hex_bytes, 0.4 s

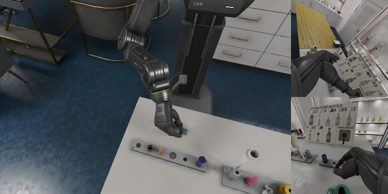R 110 567 270, 61 74 -26, -39 -1 -92, 1, tips 13 30 104, 13 50 105, 6 37 56, -9 35 50, -18 34 45. L 394 234 276, -67 32 -67, -74 -36 57, 81, tips 13 10 103, 18 -89 104, 3 -89 105, -11 -90 102, -24 -88 86. Base. Camera 640, 0 81 58, 100 0 0

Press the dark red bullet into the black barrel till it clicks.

79E6C9742800800800FE180681E7F38027F27FA8008007F380580C7F87FC80D7F8800806800800800800000800800800800800800800800800800800800800800800800800800
